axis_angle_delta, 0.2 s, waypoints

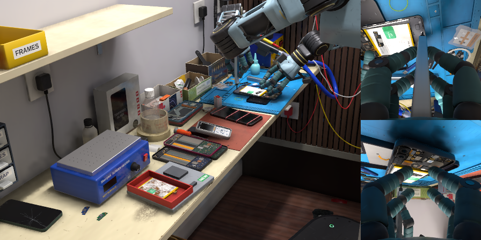R 379 -22 44, 54 46 -70, -66 75 -2, 20, tips 19 -18 131, 19 18 131, -19 18 131, -19 -18 131. L 491 -15 80, -1 -19 -98, 100 5 -2, 7, tips 19 13 131, 19 -10 131, -19 -4 129, -19 6 130. Base. Camera -528 1255 645, 66 -62 -42, -70 -71 -5

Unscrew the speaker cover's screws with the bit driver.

right position: 0.1 -0.1 -1.1; rotation: 0.25 0.96 -0.16 1.2; gripper: 2.4; thumb: 0.4 -0.4 0.2; index: 0.0 0.2 0.1; middle: 0.0 0.0 0.0; ring: 0.0 0.0 0.0
left position: 1.9 1.1 -0.5; rotation: -0.01 0.00 1.00 61.7; gripper: 0.0; thumb: 0.0 -1.6 -0.7; index: -0.1 2.4 -1.3; middle: 0.0 1.9 -1.1; ring: 0.0 -2.1 -1.2
base: 0.0 0.0 0.0
